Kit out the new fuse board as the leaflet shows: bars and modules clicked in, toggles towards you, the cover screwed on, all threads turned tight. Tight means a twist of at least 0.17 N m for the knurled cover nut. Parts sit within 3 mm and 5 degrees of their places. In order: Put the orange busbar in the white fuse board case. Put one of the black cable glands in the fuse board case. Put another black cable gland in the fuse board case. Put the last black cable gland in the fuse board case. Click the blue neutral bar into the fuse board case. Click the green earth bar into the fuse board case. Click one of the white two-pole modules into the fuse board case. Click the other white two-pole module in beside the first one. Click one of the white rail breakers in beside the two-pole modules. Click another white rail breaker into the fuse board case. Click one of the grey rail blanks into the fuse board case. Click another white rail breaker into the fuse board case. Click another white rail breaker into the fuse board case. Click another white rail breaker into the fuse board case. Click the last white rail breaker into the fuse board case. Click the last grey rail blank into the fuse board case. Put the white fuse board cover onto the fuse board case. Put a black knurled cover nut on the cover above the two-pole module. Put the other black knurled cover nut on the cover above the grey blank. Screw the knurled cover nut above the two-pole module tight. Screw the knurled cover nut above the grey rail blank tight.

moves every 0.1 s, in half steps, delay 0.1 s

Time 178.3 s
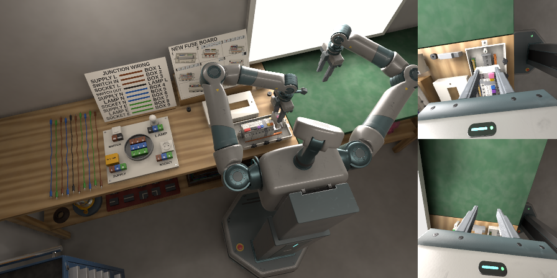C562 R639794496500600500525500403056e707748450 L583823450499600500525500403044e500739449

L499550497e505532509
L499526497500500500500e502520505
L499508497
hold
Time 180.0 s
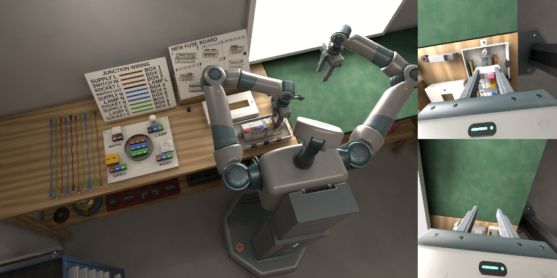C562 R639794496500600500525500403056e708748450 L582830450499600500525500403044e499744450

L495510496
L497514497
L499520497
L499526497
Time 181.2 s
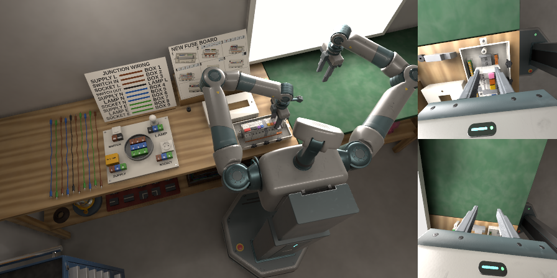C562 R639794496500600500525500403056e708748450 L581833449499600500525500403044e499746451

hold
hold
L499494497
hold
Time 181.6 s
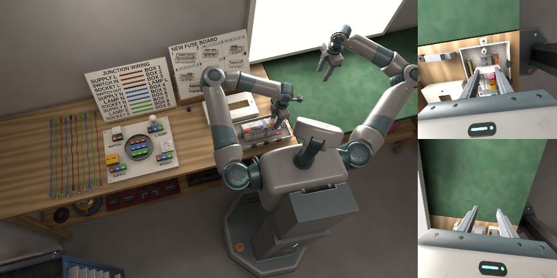C562 R639794496500600500525500403056e708748450 L581833449499600500525500403044e499746451

L499494497500500500512
L499496497
hold
hold
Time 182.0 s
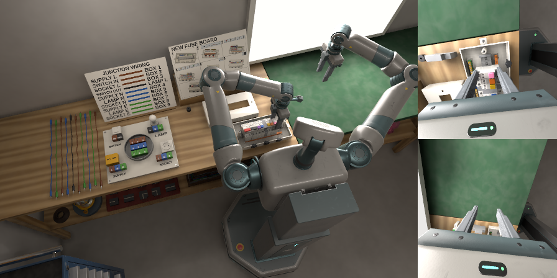C562 R639794495500600500525500403056e708748450 L581833449499600500525500403056e499746451

L498498499
L498480499
L498460499
L497446512501492498500
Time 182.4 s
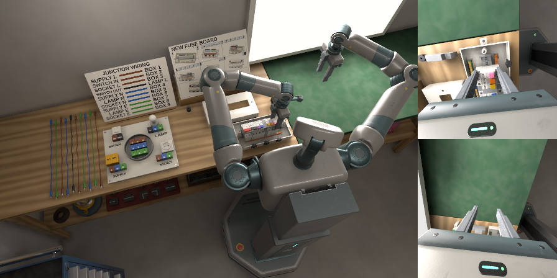C562 R639794496500600500525500403056e708748450 L581831450499600500525500403056e499744450

L495444533500480500500
L490458574500454500500e492478492
L487474614500432500500e499490497
L483490647500412500500e506504502
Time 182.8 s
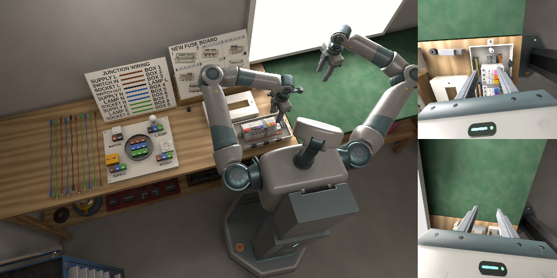C562 R639794495500600500525500403056e708748450 L580824459499600500543500410056e498740449

L480496665500402500500e517512507
L480498672502398501500e530518511
L478498675502396501500e547518513
L480498676504394502500
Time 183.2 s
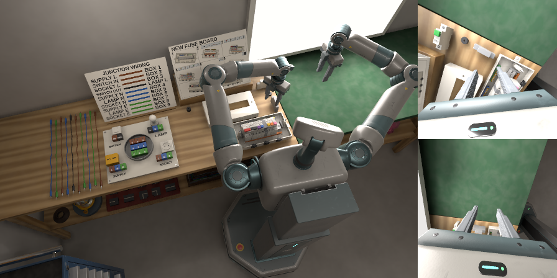C562 R639794496501600500525500403056e708748450 L578824485500600498583499444056e501742450

L481498674504396500500
L481500663504402500500
L481504653504408500500
L484514626502424501500
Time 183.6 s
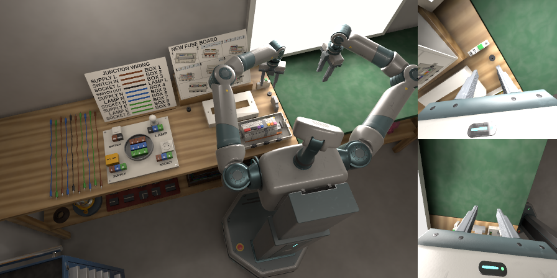C562 R639794496501600500525500403056e708748450 L575824511500600499600500494056e513747453

L488528595502442501500
L492532560504462502500
hold
L497512512
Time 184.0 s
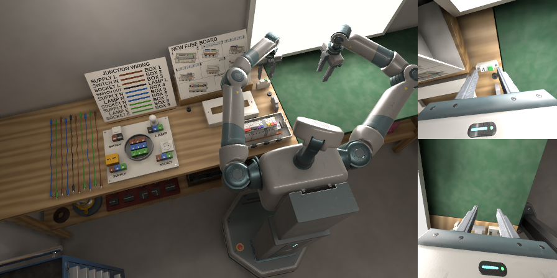C562 R639794496500600500525500403056e708748450 L574828524500600499598500520056e524753454

hold
L498500499
hold
hold
L499508497
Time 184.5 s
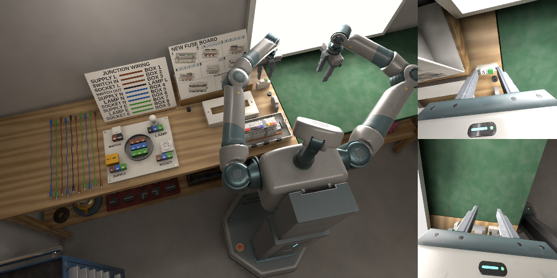C562 R639794496500600500525500403056e708748450 L574829524500600500598500521056e524754454

L497526497500498500500
L498542495
L498552495
L498544495
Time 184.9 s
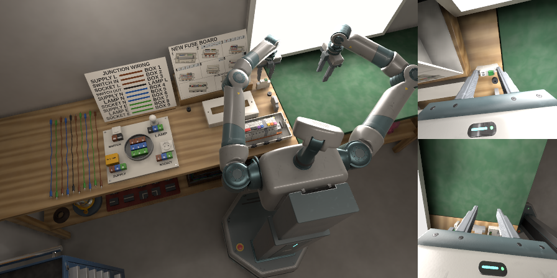C562 R639794496500600500525500403056e708748450 L574834524500600500598500522056e525757455

L498528495
hold
hold
hold
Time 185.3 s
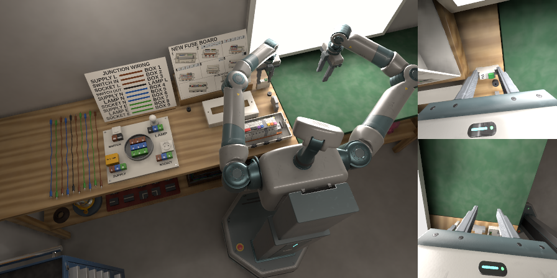C562 R639794496500600500525500403056e708748450 L574838524500600500598500522056e524759455

L497498497500500500460
L499498497500500500460
L499498497500500500460
L499498497500500500490
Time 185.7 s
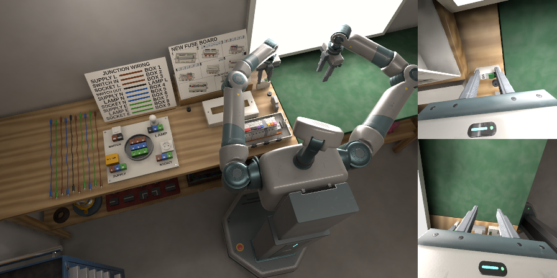C562 R639794496500600500525500403056e708748450 L573838524500600500598500522044e524759455

L499498497501500498490
L498488495501500498490
L498472495
L500438478500510500500
L506402455500526500500
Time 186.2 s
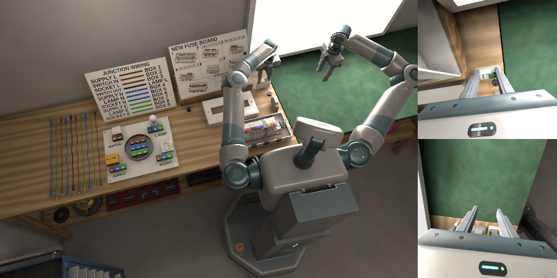C562 R639794496500600500525500403056e708748450 L573836524500600500598500522044e523757455

L514376421500548500500
L520370387500566500500
L522390360498582499500
L524422345497590501500
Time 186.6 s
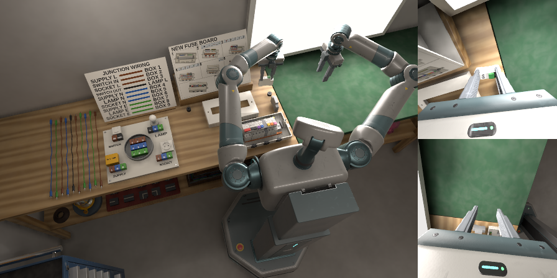C562 R639794495500600500525500403056e708748450 L576818512500600501600500497044e513742452

L527454340497594501500
L527478338497596501500e454470485
L527490338497596501500e464476487
L527496338498596499500
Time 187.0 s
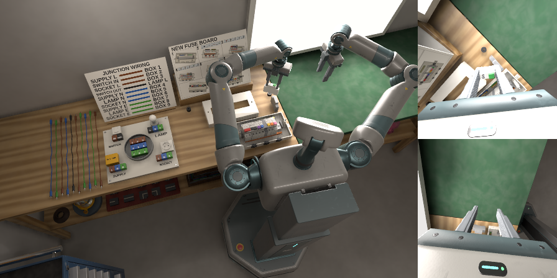C562 R639794496500600500525500403056e708748450 L580811489499600501587501450044e504735449

L527498338498596499500
L527498340497596501500
L524508356497586501500
L520524380497572501500
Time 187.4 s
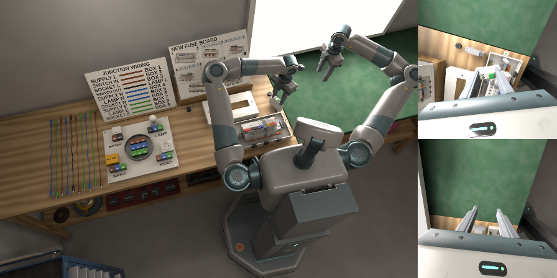C562 R639794495500600500525500403056e708748450 L585811464499600501551501414044e502733448

L514556415497550501500
L508588449498530499500
L502598475
L500586489
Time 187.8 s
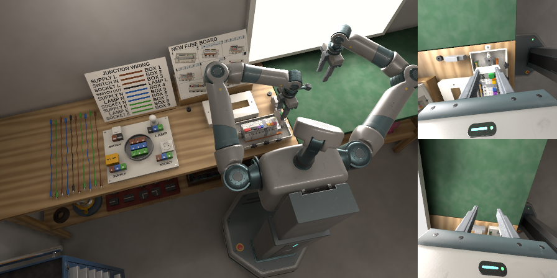C562 R639794495500600500525500403056e708748450 L587820452499600501526501404044e504740450

L500558494
L500532496
hold
hold
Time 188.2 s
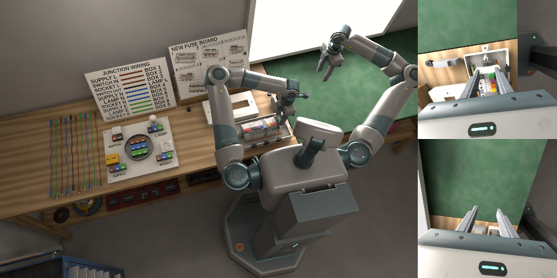C562 R639794496500600500525500403056e708748450 L587829451499600500525500403044e504745452

hold
hold
L493500497
L487504495
L487508495
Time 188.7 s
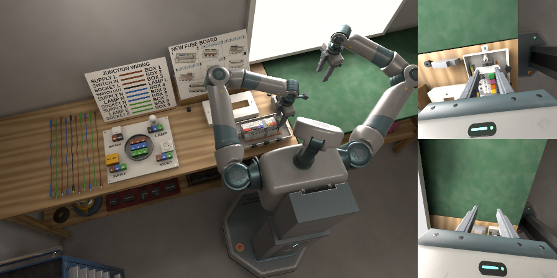C562 R639794496500600500525500403056e708748450 L587830451499600500525500403044e504745452

L491508496
L497510497
L499514497
L499520497
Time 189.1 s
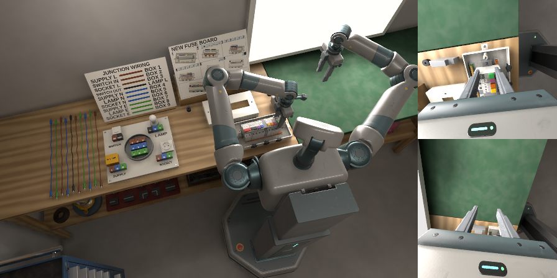C562 R639794496500600500525500403056e708748450 L586832451500600500525500403044e503747452

L499524497
L499532497e505520504
L499536497e505520504
L499532497
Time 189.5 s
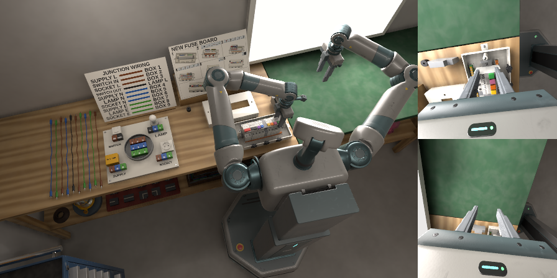C562 R639794495500600500525500403056e708748450 L586833451499600501525501403044e504747452

L499530497
L499514497
L499498497
L499494497
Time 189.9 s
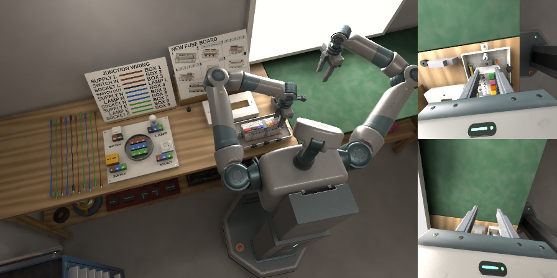C562 R639794495500600500525500403056e708748450 L586833451499600500525500403044e504747452

hold
hold
hold
hold
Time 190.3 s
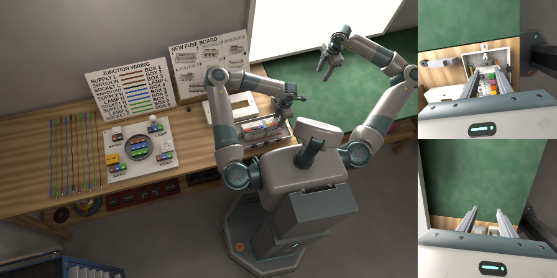C562 R639794496500600500525500403056e708748450 L586833451499600500525500403044e504747452

hold
L499496497500500500512
hold
hold
L499496497
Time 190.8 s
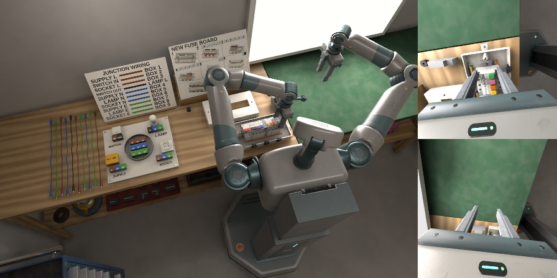C562 R639794495500600500525500403056e708748450 L586833451499600500525500403056e504746452

L499480497
L497460501
L500446522
L501444548501502498500
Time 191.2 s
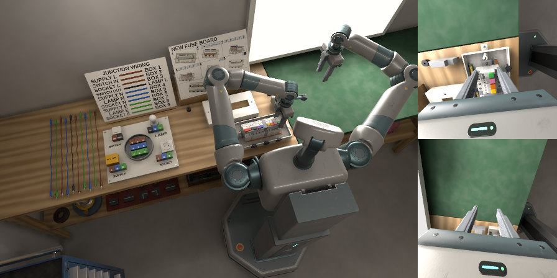C562 R639794496500600500525500403056e708748450 L586830451499600500525500403056e503744451

L505460591500504500500
L508476629500506500500
L508496655500508500500
L509510663
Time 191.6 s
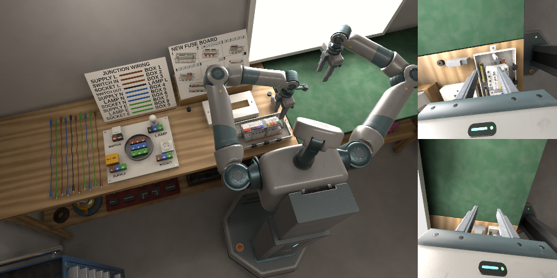C562 R639794495500600500525500403056e708748450 L587824465499600500523500403056e505744452

L506528639501506498500
L503540606
L500536563
L499524532
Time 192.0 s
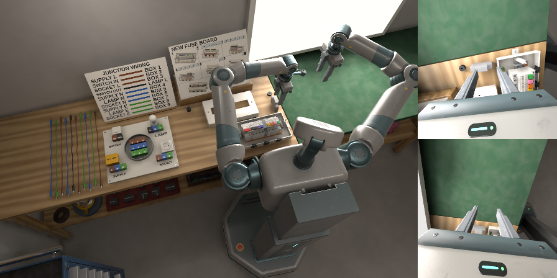C562 R639794496500600500525500403056e708748450 L588828486500600499520499402056e511751454

hold
L499502502502502501500
hold
hold
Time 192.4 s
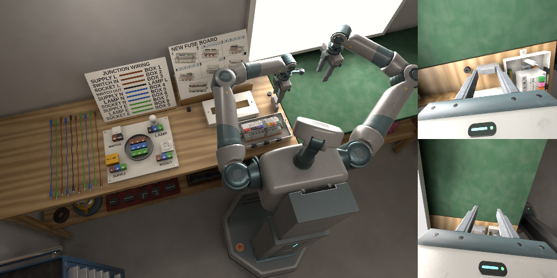C562 R639794495500600500525500403056e708748450 L588830489500600499519499402056e512752454

hold
L497512497
L497528497
L498542495503498499500
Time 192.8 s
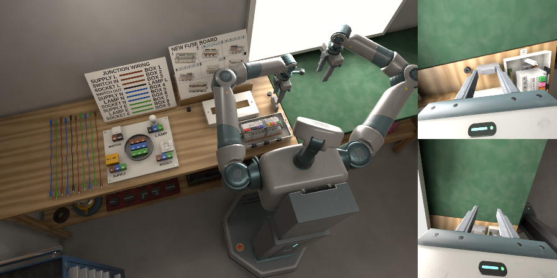C562 R639794495500600500525500403056e708748450 L588831489500600500519500402056e512753454

L498544495
L498532495
hold
hold
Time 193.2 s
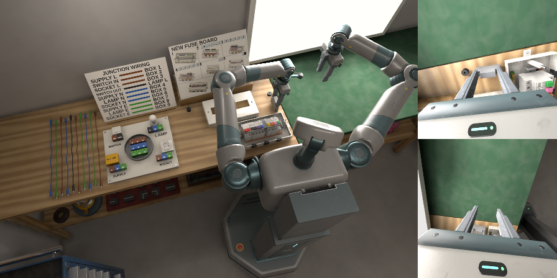C562 R639794496500600500525500403056e708748450 L588837489500600501520501402056e511756454

L499500497
hold
hold
L499498497500500500460
L499498497500500500460
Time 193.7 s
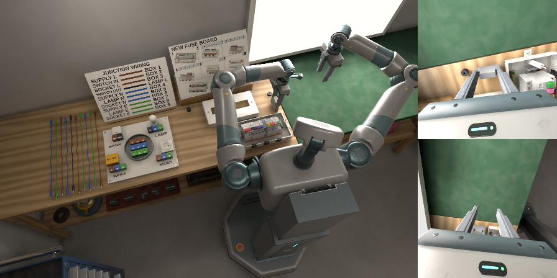C562 R639794496500600500525500403056e708748450 L588838489500600501520501402044e511756454

L499498497500500500490
L499498497500500500490
R507498494 L499490497500500500490e504494500
R521498485 L499478497e505482498
R549498471 L499450487e502466496
R580496454 L501418468
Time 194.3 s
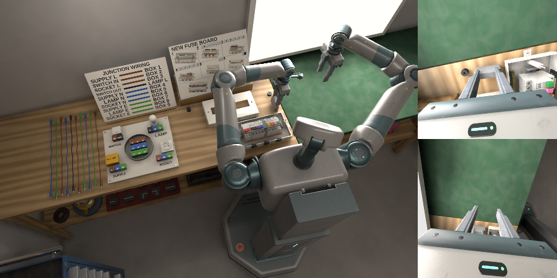C562 R641794495501600500525500403056e710748448 L588836489500600500520500402044e511754454

R608496439 L503390436500498500500
R623496430 L505376402500496500500
R615498434 L506386377500494500500
R592498446 L506410362500494500500
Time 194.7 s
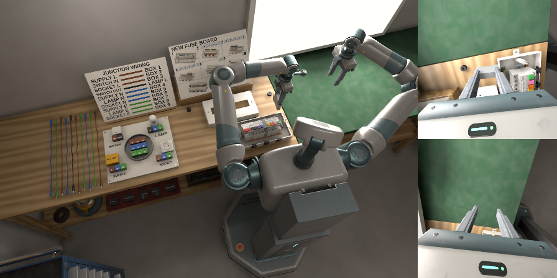C562 R657794486500600501525501403056e723752435 L589820479500600501521501402044e508742451

R560498465 L505446361499494502500
R532498481 L504484373497494501500
L502522397497494501500
L502558429
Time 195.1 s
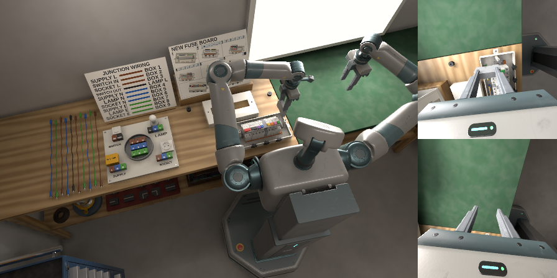C562 R667794481500600500525500403056e728754429 L590812459500600502524502403044e506735449

L500574459
R499498497 L500572478
L499552491
L500528496
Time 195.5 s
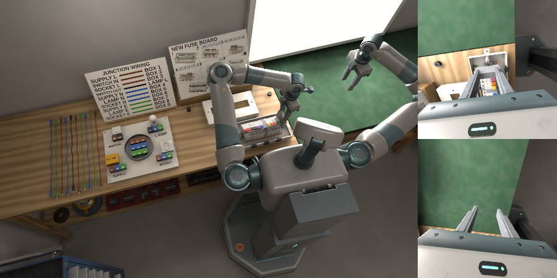C562 R668794481500600500525500403056e728754428 L590823452499600501526501403044e507741451

hold
hold
L499500497
hold
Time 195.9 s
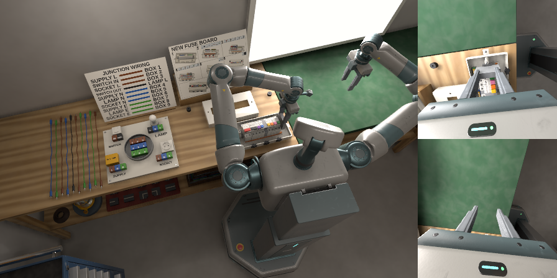C562 R668794481500600500525500403056e728754428 L591825452499600501525501403044e507742451

hold
L495500496
L492504494501502498500e492498499
L490508493
L493512497
